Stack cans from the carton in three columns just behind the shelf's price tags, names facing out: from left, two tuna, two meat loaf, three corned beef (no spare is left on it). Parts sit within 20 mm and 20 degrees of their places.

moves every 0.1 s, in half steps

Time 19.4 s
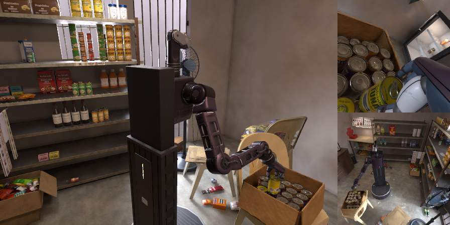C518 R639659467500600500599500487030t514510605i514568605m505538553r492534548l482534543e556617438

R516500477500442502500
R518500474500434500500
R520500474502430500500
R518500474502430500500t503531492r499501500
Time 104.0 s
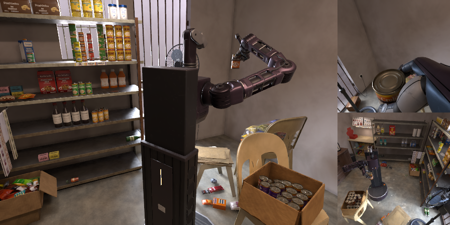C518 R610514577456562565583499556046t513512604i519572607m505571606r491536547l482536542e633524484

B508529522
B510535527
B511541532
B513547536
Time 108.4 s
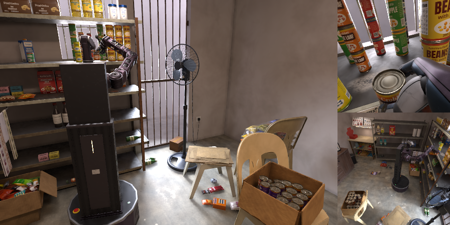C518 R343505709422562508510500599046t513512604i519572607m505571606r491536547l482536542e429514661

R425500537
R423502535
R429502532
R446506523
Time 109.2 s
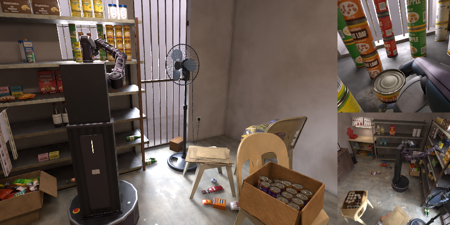C518 R325509719422562508511500599046t513512604i519572608m505571606r491536547l482536542e409516663

Rt500499500i500501500m500501500
Rt500497500i500504500m500503500
Rt500496500i500505500m500505500
R500498496t500488500i500510499m500506500r500499504l500499503
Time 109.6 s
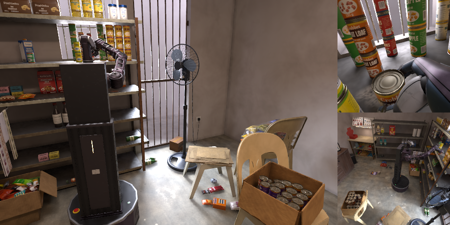C518 R325509719422562509511500599052t513509604i520575608m505573606r491536547l482536542e409516663

Rt500490500i500510498r500499503l501497503
Rt500494500i500506499m500502500r500498506l500499503
Ri500500499r500500503l501499504
Rt500501500i500497500r500500503
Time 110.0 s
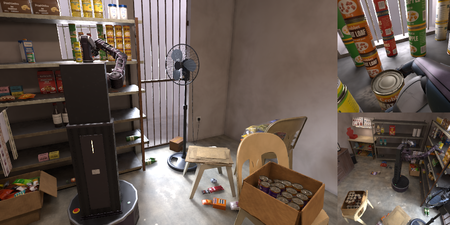C518 R325509719422562509511500599068t513500605i520583606m505578606r491534552l482534546e409516663

R502498496t500501500i500499499r500500503l501499504
R524496494t501500500i501502499e526494498
R549494492t500499500i501504498
R569490490i501504498
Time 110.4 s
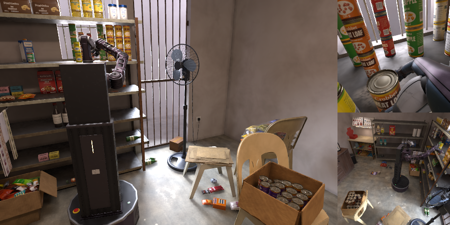C518 R329509719422562509511500599066t513500605i520579607m505578606r491534555l482533550e414515663

R575490485t500497500i500503498m500503500
R578490471i500503498
R580490455i500503498
R587488436500500498500i500503498
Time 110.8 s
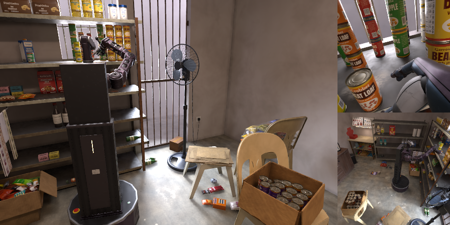C518 R344507714422562509511499599070t513497605i520578607m505581606r491534555l482533550e428517662

R590486424i500503498e600496469
R584488424i500503498e597486457
R571490436i500503498e579486459
R543494458i501504498e550494472
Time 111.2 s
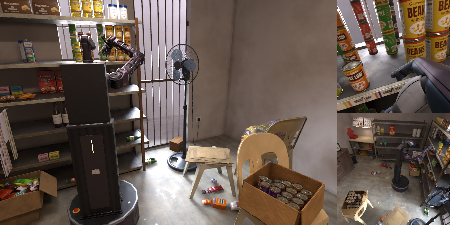C518 R360505701422562510511499599070t513497605i519578607m505581606r491534555l482533550e446515655

Ri501504498
Ri501504498
Ri500503498
Ri500503498
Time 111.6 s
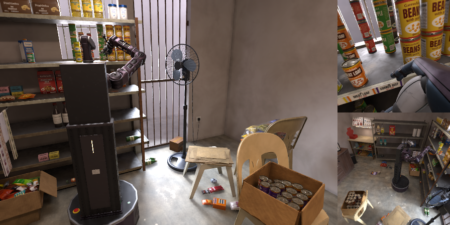C518 R362505699422562509511500599070t513497605i520578607m505581606r491534555l482533550e448515653

Ri500503498
Ri500504498
R500498498i500504498
Ri500504498
Ri501504498
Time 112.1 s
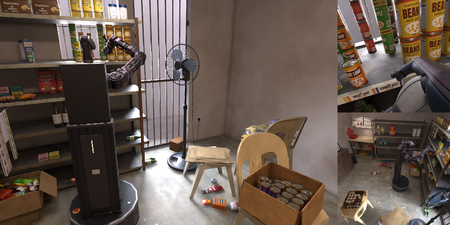C518 R362505699422562509511500599070t513497605i519578607m505581606r491534555l482533550e448515653

Ri501504498
Ri501503498
Ri500503498
Ri500504498
Rt500498500i498506498m499489498
Rt500495499i496509497m499468486
Rt500493499i495510497m500459466
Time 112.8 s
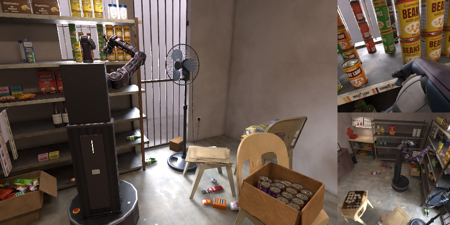C518 R363505699422562509511500599066t513495604i518580607m504567602r491534555l482533550e448515653

Rt500494499i495509497m501470462
Rm501487475
hold
Rm500499495
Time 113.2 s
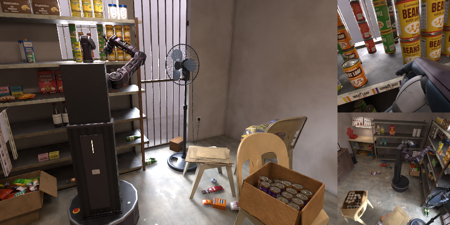C518 R363505699422562509511500599061t513489603i513589604m505537566r491534555l482533550e448515653

hold
R503498488t500511501i500488501
R512498471t500512501
R515498465i500493501e525494482
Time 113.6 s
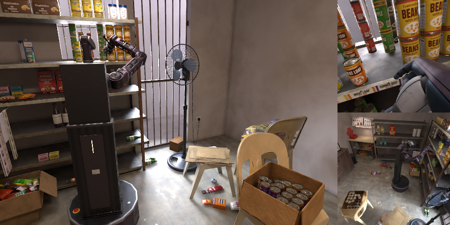C518 R363505697422562509511500599047t513498605i513579605m505537563r491534555l482533550e449515652

Rt500505500i500496500e519494484
R501500490t500504500i500494500
Rt500513501i500484500m500500498r500500499l500500499
Rt500507500i500495500m500500499r500499500
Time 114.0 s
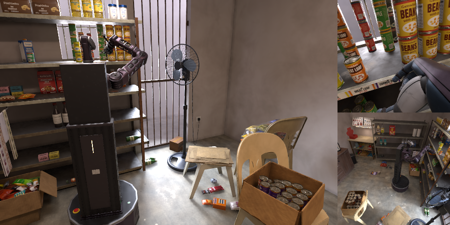C518 R365505694422562509511500599031t513508605i513568605m505537562r491534555l482533550e452514650

Rt500499500i500504500m500500501l500501500
Ri500508500m500500501r500500501l500500501
Rt500495500
B498496498
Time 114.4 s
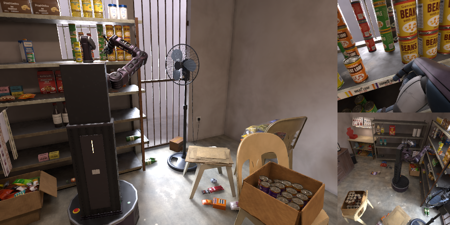C518 R365505694422562509511500599038t513505605i513574606m505537562r491534556l482533550e452514650

B496491495
B494486493
B492481490
B489475487
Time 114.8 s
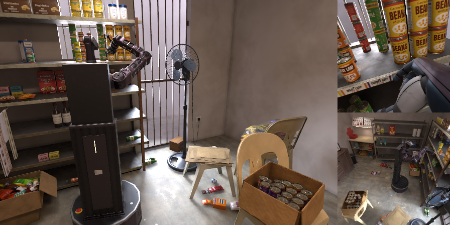C518 R372505693422562510513500599039t513504605i513574606m505537562r491534556l482533550e459514648

B486471484
B484466482
B482462480
B480456477
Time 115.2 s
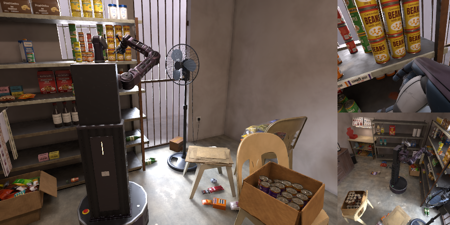C518 R396505689423562515518500598039t513504605i513574606m505537562r491534556l482533550e477514640

B478454475
B476449473
B474446472
B472442469
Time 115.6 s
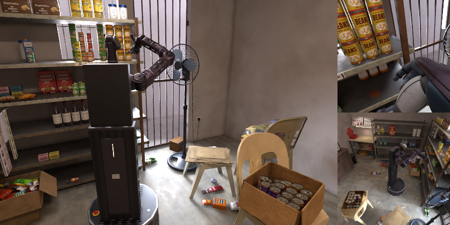C518 R424505683424562520525500597039t513504605i513574606m505537562r491534556l482533550e504514626

B471441468
B470437466
B469435465
B468433464
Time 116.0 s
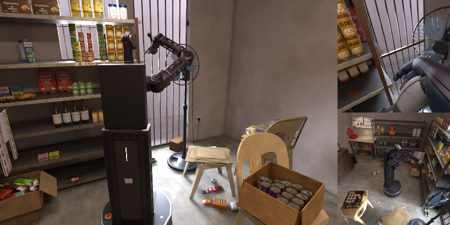C518 R467505668427562528535500594039t513504605i513574606m505537562r491534556l482533550e536514607

B467433464
B467431464
B466430463
B466431463
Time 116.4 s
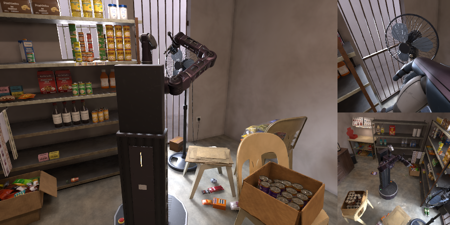C518 R502505652430562534544500590039t513504605i513574606m505537562r491534556l482533550e569514582

B466431462
B468432464
B468433464
B468435465
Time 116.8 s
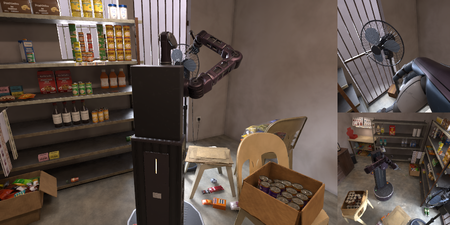C518 R545505628434562542554500584039t513504605i513574606m505537562r491534556l482533550e599514553

B469436466
B470438467
B472441468
B473444470
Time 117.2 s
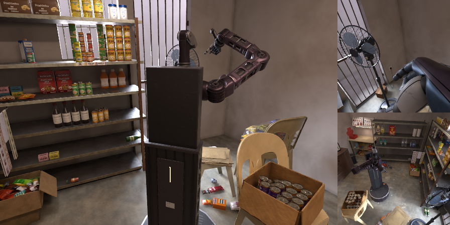C518 R576505604438562548562500579039t513504605i513574606m505537562r491534556l482533550e624514525

B475446471
B477451474
B479455476
B480458478
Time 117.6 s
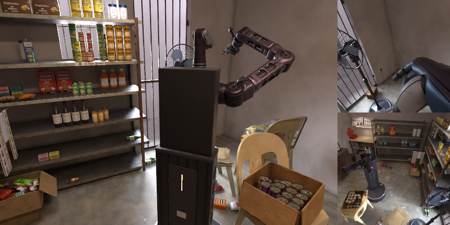C518 R599505584442562553567500574039t513504605i513574606m505537562r491534556l482533550e642514500

B483463480
B485468483
B487473486
B490477488
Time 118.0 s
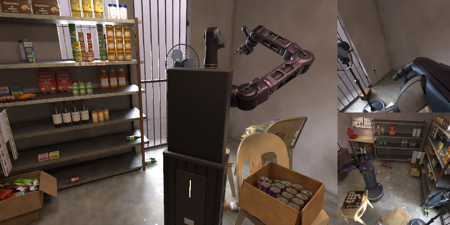C518 R613505570445562555571500571039t513504605i513574606m505537562r491534556l482533550e653514483

B492482491
B495488494
B497493496
hold
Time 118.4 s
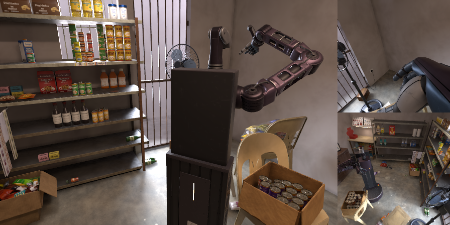C518 R618505565446562556572500570039t513504605i513574606m505537562r491534556l482533550e657514476

hold
hold
hold
hold
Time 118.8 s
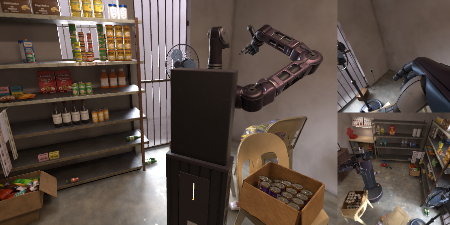C518 R618505565446562556572500570039t513504605i513574606m505537562r491534556l482533550e657514476

hold
R494502501500498500500
R492506505500496498500
R489510507500492496500e503514512
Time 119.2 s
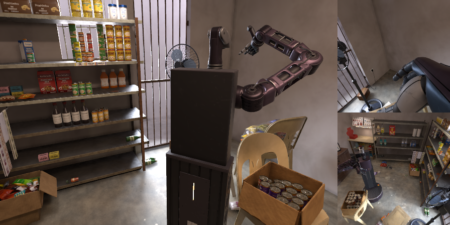C518 R618505565445562556571500570039t513504605i513574606m505537562r491534556l482533550e657514476

R487514509500488496500e506524520
R485518511502482496500e508532523
R483524516501480494500e508538525
R481528516503476494500e509546529
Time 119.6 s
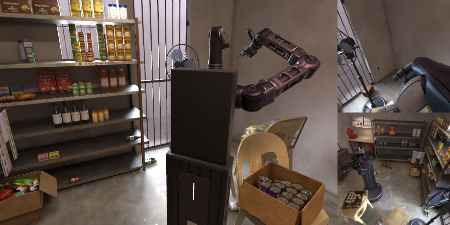C518 R616509568441564549562497578039t513504605i513575606m505537562r491534556l482533550e659519480

R481534518505474494500e509556531
R483536518508472495500e509566533
R489540517508472495500e507576534
R495542516510472497500e505582532
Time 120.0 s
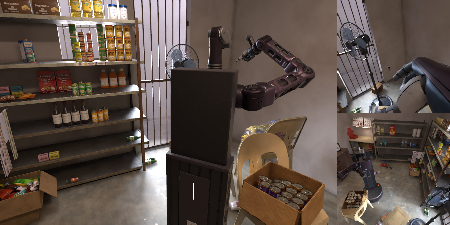C518 R613516571435564541547491588039t513504605i513575606m505537562r491534556l482533550e660531487

R501548516512474499500e504594526
R511552515516476499500e500606524
R521558512518478500500
R533564511520482500500e493618507
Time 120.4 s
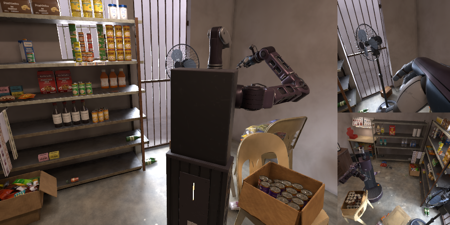C518 R615525573430562537534483592039t513504605i513575606m505537562r491534556l482533550e660549491

R545570508520488502500e484624503
R556580503520494502500e477632494
R568592500520500502500e476628476
R578602491520506500500e471624462
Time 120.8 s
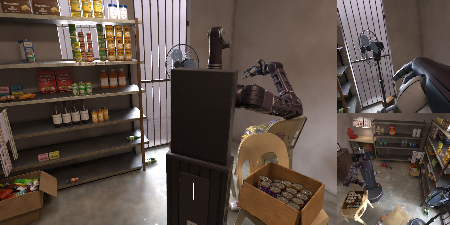C518 R628542574428555542530469590039t513504605i513575606m505537562r491534556l482533550e657573490

R587616482516510499500e464622453
R594628470514516495500e459616441
R599640457509522493500e454610430
R599644443505526492500e451598422
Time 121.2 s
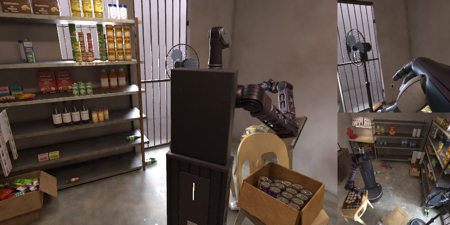C518 R644563569433552553537461584039t513504605i513575606m505537562r491534556l482533550e649595479

R598654427499528488500e446588414
R597664415490532481500e444578411
R592680402480532474500e442566409
R589696388469532465500e440554407
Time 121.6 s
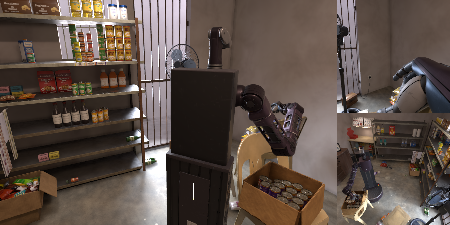C518 R666599551454564562550461577039t513504605i513575606m505537562r491534556l482533550e638611463

R579702373458528461500e442542407
R566696360450522460500e444532411
R551684347445516463500e446522414
R540664342445512465500e449514420
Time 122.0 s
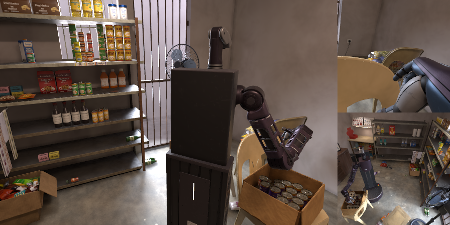C518 R677632527478586546553471580039t513504605i513575606m505537562r491534556l482533550e627617446

R528638343447506468500e454506428
R519614352452502474500e460502437
R510590367456500480500e467498447
R506570385463500485500e474498456
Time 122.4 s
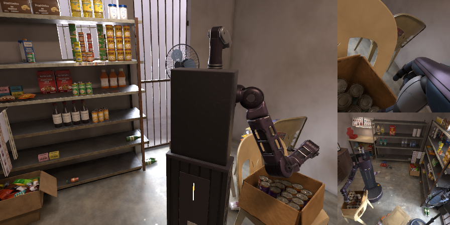C518 R682655497494598517552488585039t513504605i513575606m505537562r491534556l482533550e618618434

R502550407469500489500e479496466
R500534432477498492500e486496475
R500520458486498495500
hold
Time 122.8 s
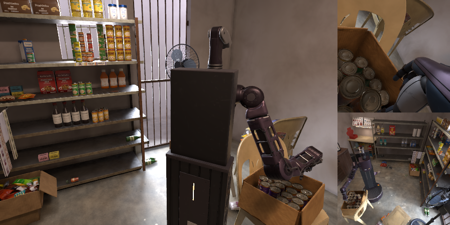C518 R682663482500600501550499586039t513504605i513575606m505537562r491534556l482533550e615617428

hold
R498500502
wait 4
R500500504
hold
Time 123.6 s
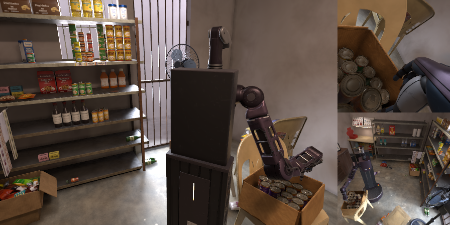C518 R682663481500600501551500586039t513504605i513575606m505537562r491534556l482533550e615617428

hold
hold
R498528504498500498500
R497556508
